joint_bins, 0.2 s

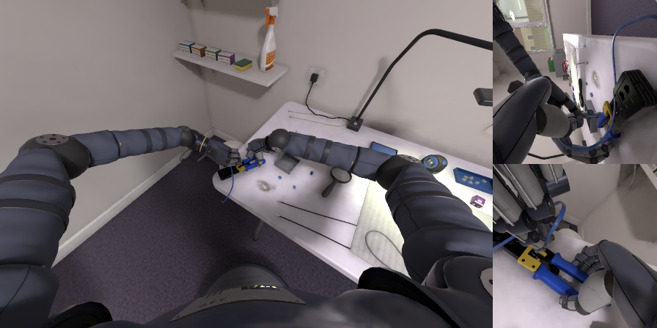R joints 62 36 -80 95 44 -55 40, 586 -92 761, 0 0 -100, 90 44 0, 51, tips 16 15 125, 21 82 126, 1 82 127, -13 81 122, -27 88 110. L joints 83 25 -115 69 -4 58 7, 546 -19 817, 31 -77 -56, 89 45 -13, 0, tips 14 -41 124, 17 -53 125, 7 -46 62, -10 -43 56, -22 -42 51. Torso joints 615. Base. Head -6 52. Camera 125 -7 1320, 62 -6 -78, -10 -100 0

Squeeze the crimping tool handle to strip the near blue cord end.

127 130 128 130 127 128 129 181 128 118 127 128 137 127 129 136 127 129 137 128 128 134 125 128 128 128 128 128 128 128 0 128 128 128 128 128 128 128 128 128 128 128 128 128 128 128 128 128 128 128 128 128
